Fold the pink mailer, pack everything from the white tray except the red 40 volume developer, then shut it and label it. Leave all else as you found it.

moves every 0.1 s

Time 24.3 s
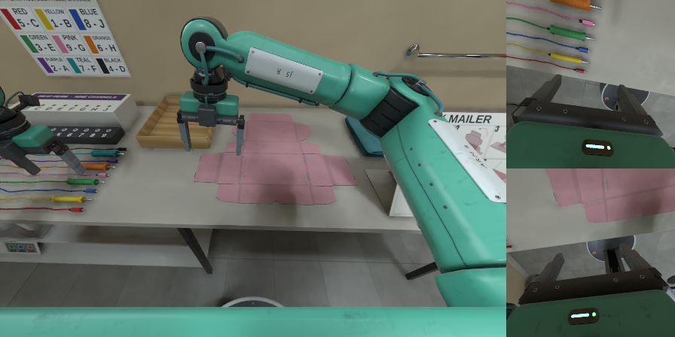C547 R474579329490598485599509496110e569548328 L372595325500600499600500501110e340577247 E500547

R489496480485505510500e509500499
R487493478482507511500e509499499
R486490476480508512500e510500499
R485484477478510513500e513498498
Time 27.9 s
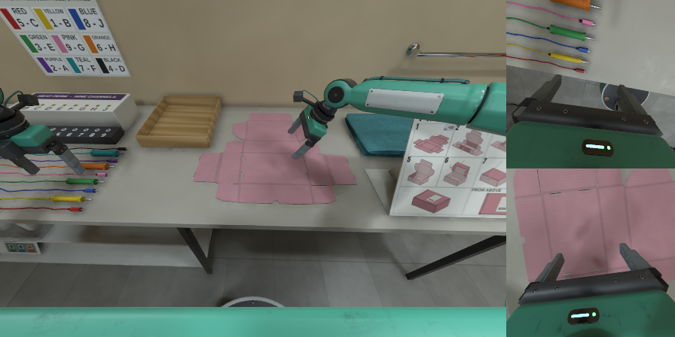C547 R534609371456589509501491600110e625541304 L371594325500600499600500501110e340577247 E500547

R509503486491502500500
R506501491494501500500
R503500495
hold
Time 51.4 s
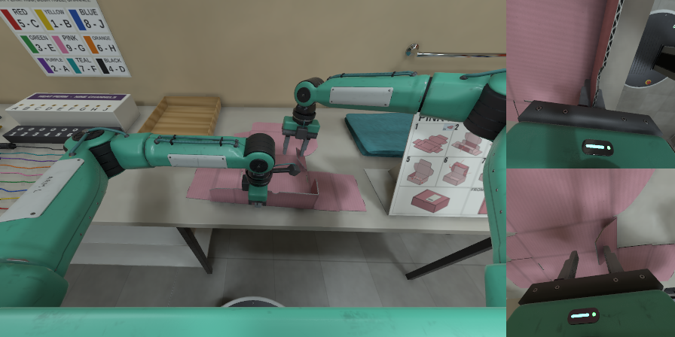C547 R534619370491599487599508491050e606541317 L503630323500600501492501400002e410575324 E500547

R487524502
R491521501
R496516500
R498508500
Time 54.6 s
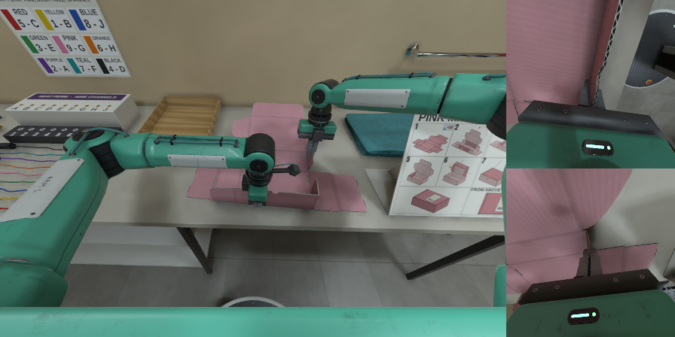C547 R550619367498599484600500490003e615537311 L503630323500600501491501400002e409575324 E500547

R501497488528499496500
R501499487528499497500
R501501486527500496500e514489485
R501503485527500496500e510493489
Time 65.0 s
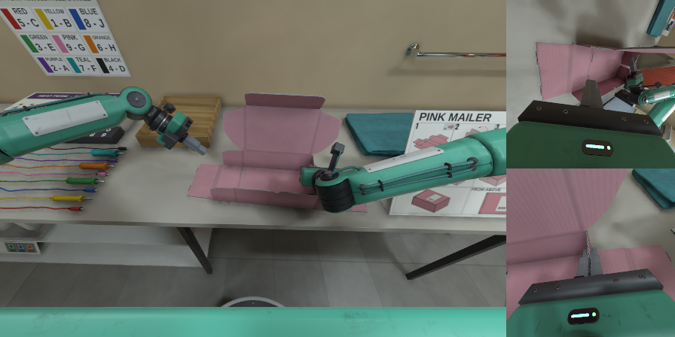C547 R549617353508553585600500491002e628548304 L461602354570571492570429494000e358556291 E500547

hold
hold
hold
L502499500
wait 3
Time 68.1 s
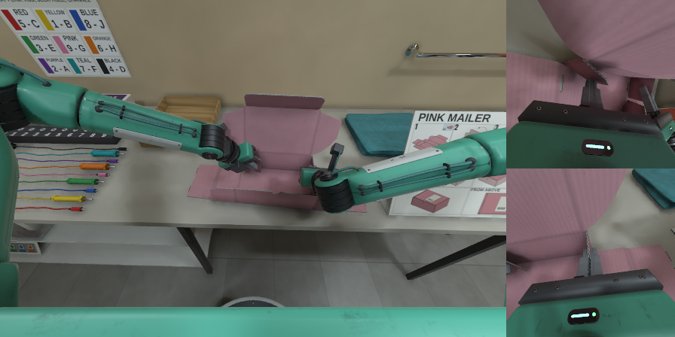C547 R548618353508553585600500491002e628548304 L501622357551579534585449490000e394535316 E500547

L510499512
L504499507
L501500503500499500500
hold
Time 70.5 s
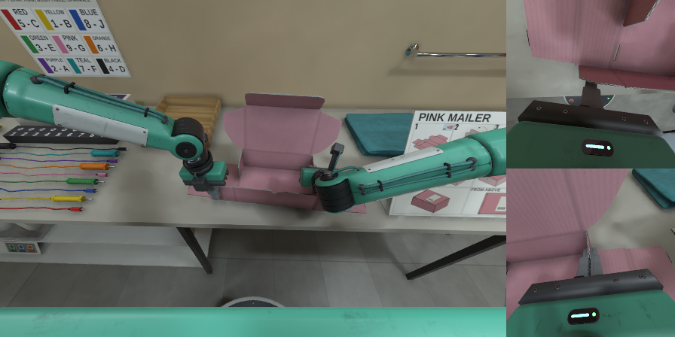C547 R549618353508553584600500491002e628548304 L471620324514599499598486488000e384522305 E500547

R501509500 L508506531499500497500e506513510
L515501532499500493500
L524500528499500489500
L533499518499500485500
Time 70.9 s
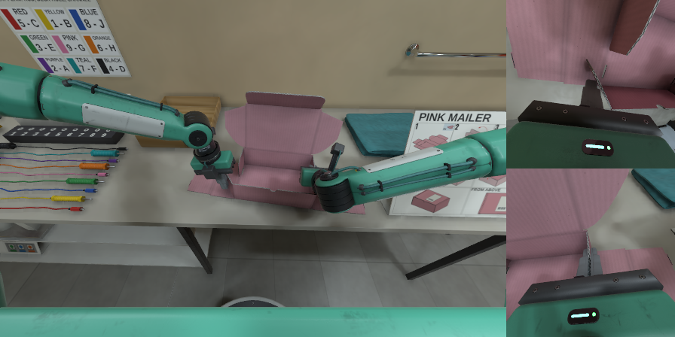C547 R549618353508553584600500491002e628548304 L478622337523597497597477488000e386529309 E500547

L537499509498500483500
L538499498498500484500e502520508
R500509500 L536499489499500485500e505515507
L531499480499500489500
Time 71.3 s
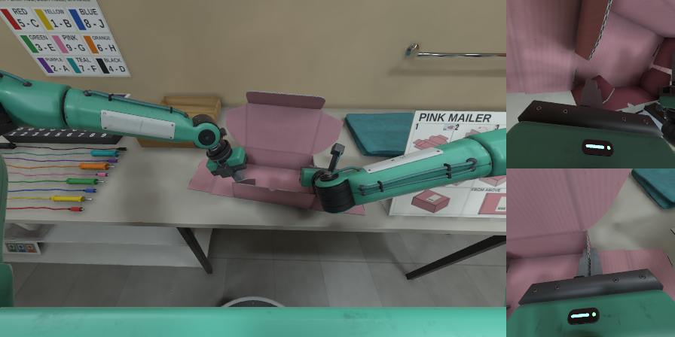C547 R549618353508553585600500491002e628548304 L493622337544590494589456489000e387537313 E500547

L523500477499500493500
R500510500 L514500481
L506500486
L502500492
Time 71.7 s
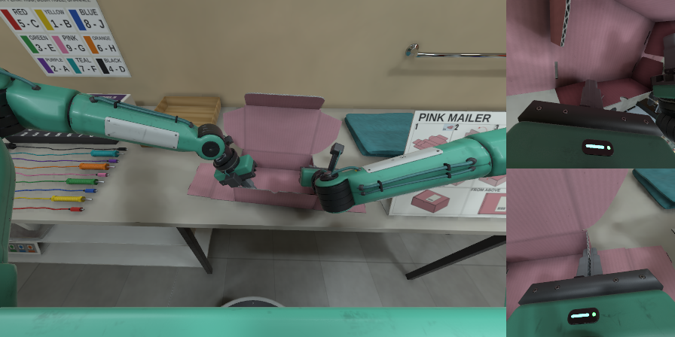C547 R548618353507553584600500491002e628548304 L500622330549587494586450489000e389537314 E500547

L500500496
R502509500
hold
L499500500
L497500504500499501500
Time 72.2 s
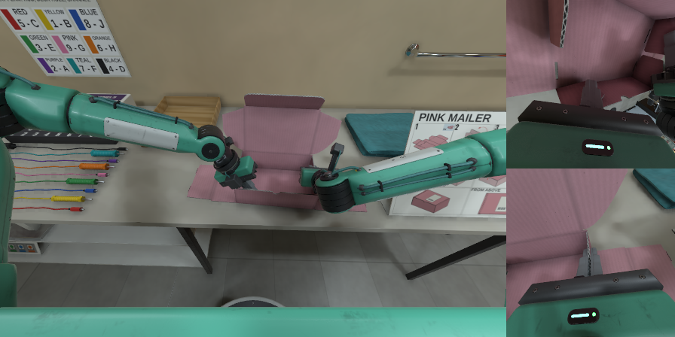C547 R548618353507553584600500492002e628548304 L500622329550587494586450489000e389537314 E500547

L494500510
L488500517500499503500
L481500520500499506500e496496497
L473500519501499509500
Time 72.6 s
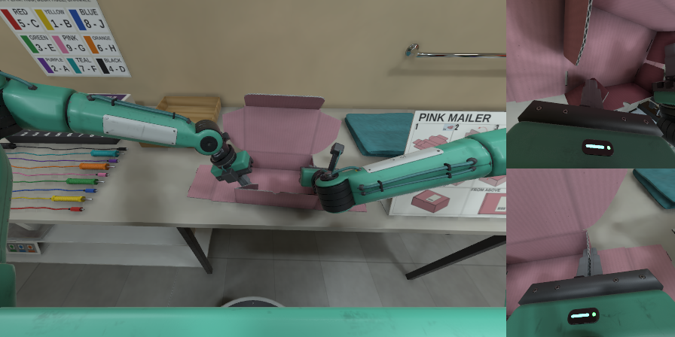C547 R549618353507553584600500492002e628548304 L495622335546589495588454490000e388537313 E500547

L468499515502499512514
L463497511502499514507
L463495508502500515510e498481492
L466493508501500514500e498481492
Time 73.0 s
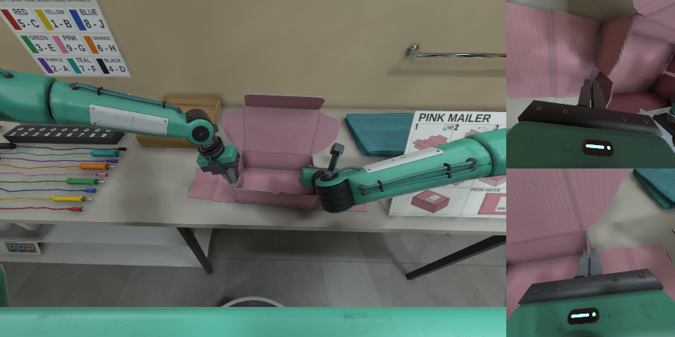C547 R549618353507553584600500492002e628548304 L480621340529596497595471490007e385531310 E500547

L471492508501500512538e500485494
L476494508501500509500e499490495
L481497508501500507530e500493497
L483499508501500506500
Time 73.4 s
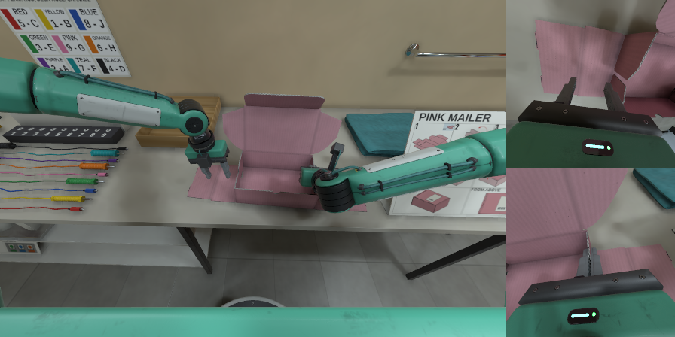C547 R549618353507553584600500492002e628548304 L470619343517599499598483490055e385525307 E500547

L483502508500500507528
L484505508500500506500
L485507507501500506513
L486510506501500505500e498508502
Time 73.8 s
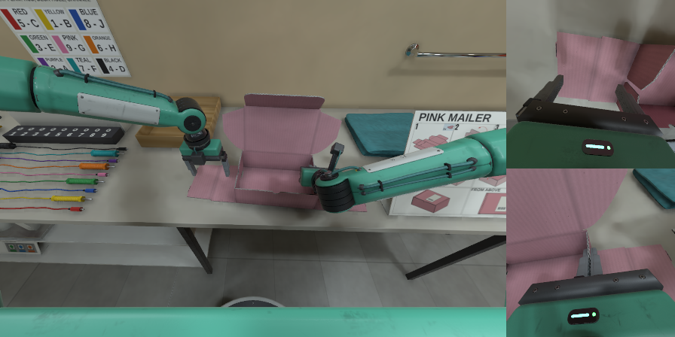C547 R549618353507553584600500492002e628548304 L463620346508600499599492490103e385525307 E500547

L488513505e494517503
L492513503500500502500e494516503
L496510501
L499505500
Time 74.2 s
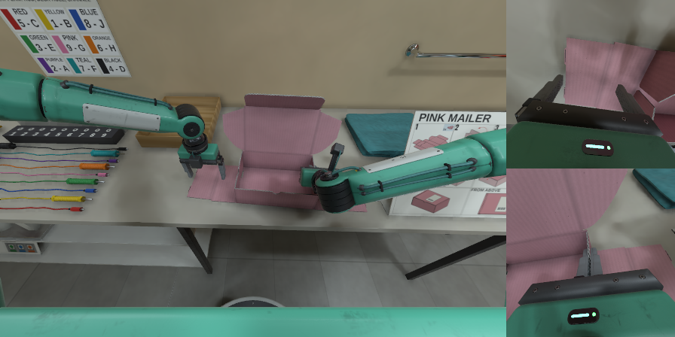C547 R549618353507553584600500491002e628548304 L459625348504600500599496490104e383530308 E500547

hold
hold
hold
L500502500
L499504499
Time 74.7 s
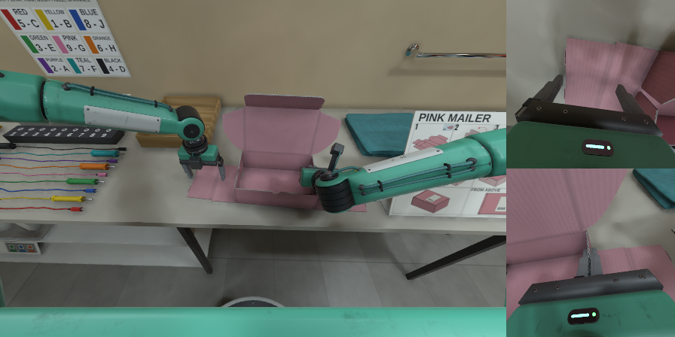C547 R549618353507553584600500491002e628548304 L458627348503600500599497490104e383531308 E500547

L498505499
L498505500
L499505500
L500505500
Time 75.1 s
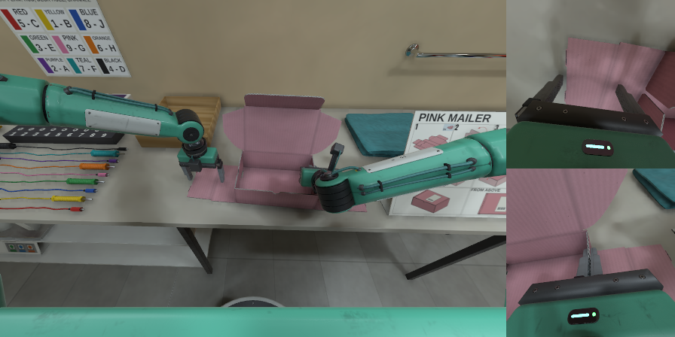C547 R549618353507553584600500491002e628548304 L458629348503600500599497490104e382532308 E500547

L500504500
L500504500
L500504500
L500500500
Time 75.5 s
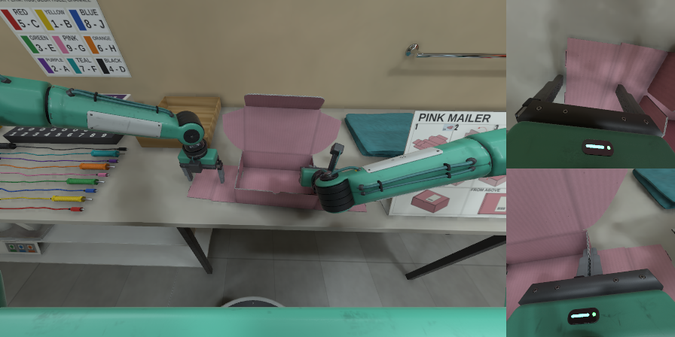C547 R549618353507553584600500491002e628548304 L457630348503600500599497490104e382533309 E500547

hold
hold
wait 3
R501510500 L502500499
L504500499
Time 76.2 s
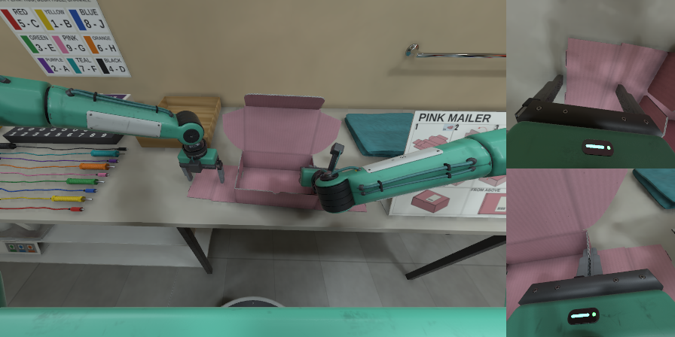C547 R549618353507553584600500491002e628548304 L457630348503600500599497490104e382533309 E500547

L508500499
L509500499
L507500499500500499500
hold
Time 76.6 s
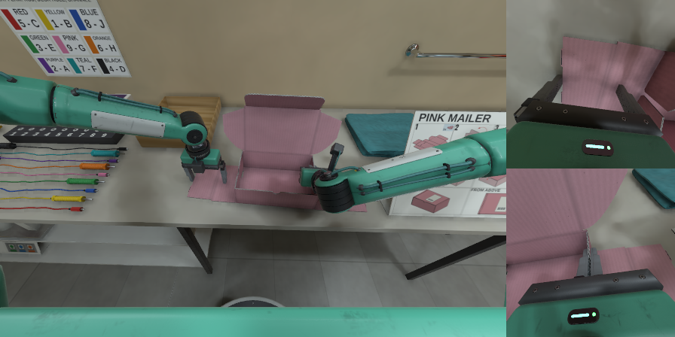C547 R549618353508553584600500491002e628548304 L459630348503600500599497490106e384533310 E500547

hold
hold
L505498499
L504495499
L504492500
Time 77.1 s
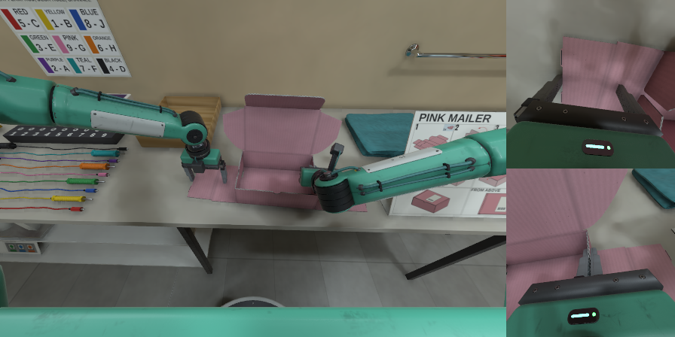C547 R549618353508553584600499491002e628548304 L460629348503600500599497490106e384533309 E500547

L505490500
L506488500
L507486499
L509485499
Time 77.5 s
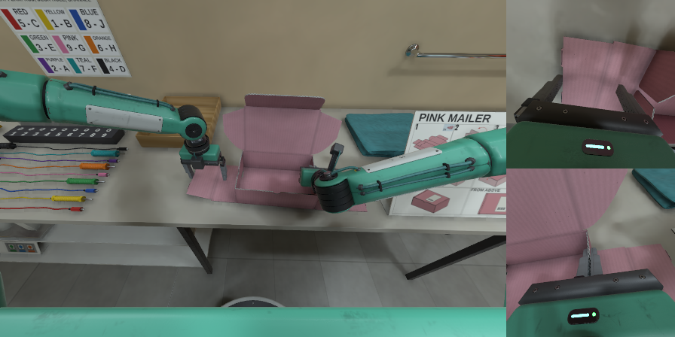C547 R549618353508553584600499491002e628548304 L460625348503600500599497490106e384531309 E500547

L510485499
L512484499e505492500
L513484499e507491501
L515485499
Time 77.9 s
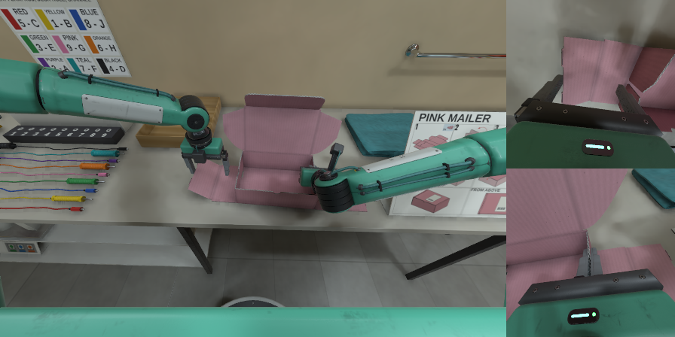C547 R549618353508553584600499491002e628548304 L463618347503600500599497490105e385527308 E500547

L516487499
L518489498
L515489498
L509493499
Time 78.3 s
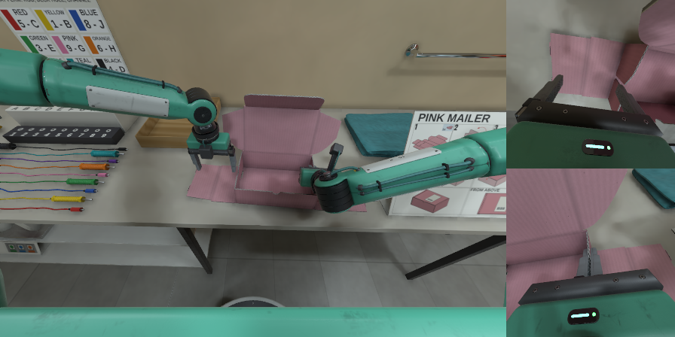C547 R548618353508553584600500491002e627548304 L469613347504600500599496490104e389525309 E500547

hold
hold
hold
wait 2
L499500500
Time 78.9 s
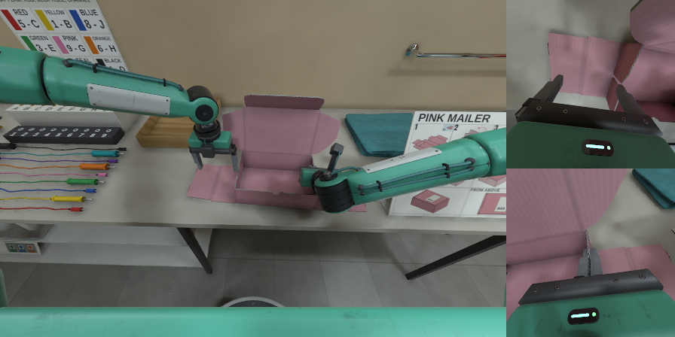C547 R548618353508553584600500491002e628548304 L470613347504600500599496490104e389525310 E500547

hold
hold
hold
L494503501
L487507501
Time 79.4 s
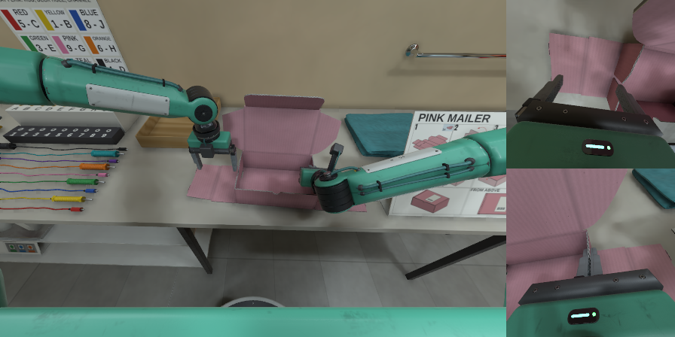C547 R548618353508553584600500491002e627548304 L469613347504600500599496490104e388525309 E500547

L478512502499499500500
L474516502e485508493
L478520502
L485522501
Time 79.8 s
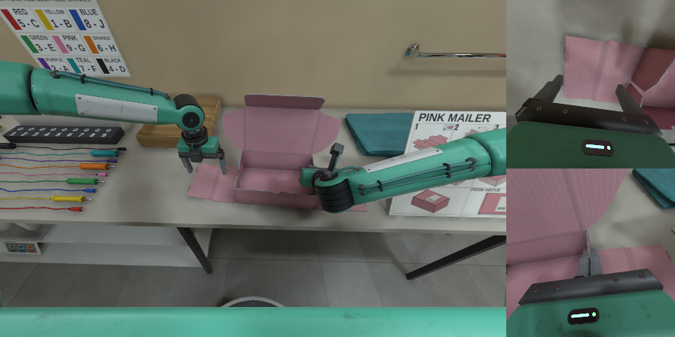C547 R549618353508553584600500491002e628548304 L460618348504600499599496491104e382528307 E500547

L492520500500500501500
L496515500
L499508500
L500503500
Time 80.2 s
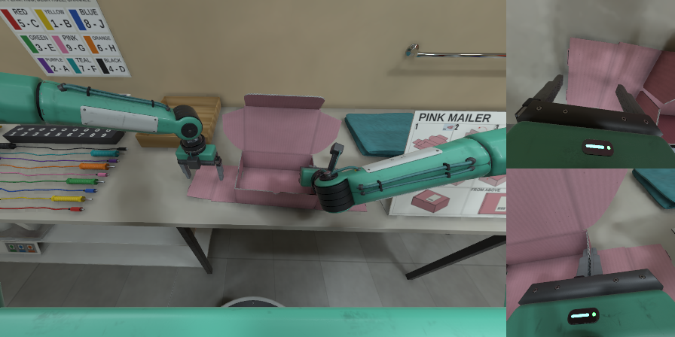C547 R548618353508553584600500491002e628548304 L457626348503600499599496491104e381532307 E500547

hold
hold
L501501500
L501503500
L500504500
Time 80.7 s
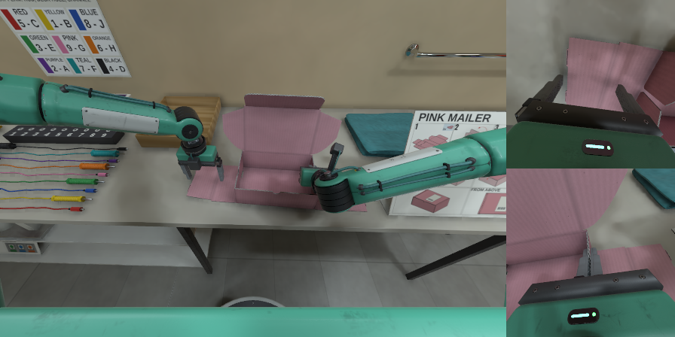C547 R548618353508553584600500491002e628548304 L457627348503600499599496491104e381532308 E500547

L500505500501500500500
L500505500
L501504500
L501504500
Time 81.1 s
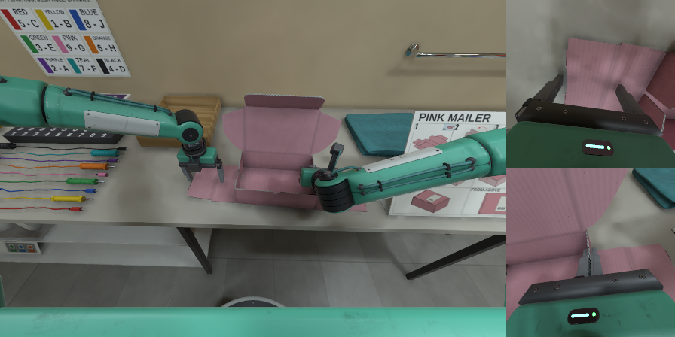C547 R548618353508553584600500491002e628548304 L457629348504600500599497491104e382533308 E500547

L501504500
L500504500
L500504500
L500500500
